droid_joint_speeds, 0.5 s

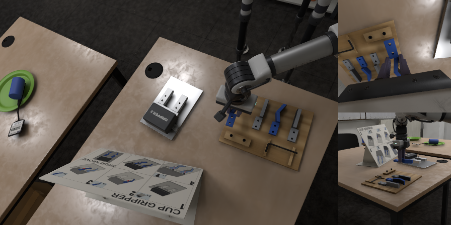R joints -36 108 99 104 74 77 -53, 722 -129 92, 0 -1 -100, -19 -98 1, 23. Torso joints 529. Camera 1023 -122 821, -32 -28 -90, -25 94 -21

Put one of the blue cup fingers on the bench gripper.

[0.53, -0.01, 0.02, -0.25, -0.01, 0.06, -0.15, 1.00, 0.000]
